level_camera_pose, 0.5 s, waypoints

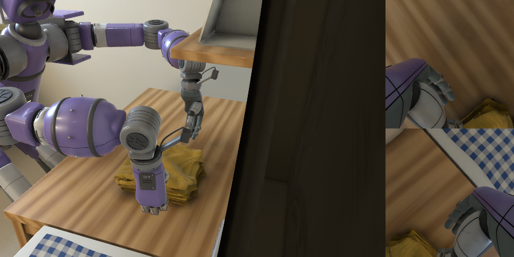R -54 502 588, 10 68 73, -2 74 -68, 32, tips 15 23 124, 21 71 125, 4 70 125, -12 71 121. L 8 501 868, -21 68 -71, -27 -73 -62, 32, tips 15 -23 124, 21 -70 125, 4 -71 125, -12 -71 122. Base. Camera 592, 2 49 87, 100 -3 0
R486626397510568573498574432032t500500500i500500500m500500500r500500500 L502625467479568429473427438032t500500500i500500500m500500500r500500500 B500500500

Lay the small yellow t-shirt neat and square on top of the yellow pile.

R493629398521562576492578438032t500501500 L507629464486561422481421441032i500501500m500501500r500501500
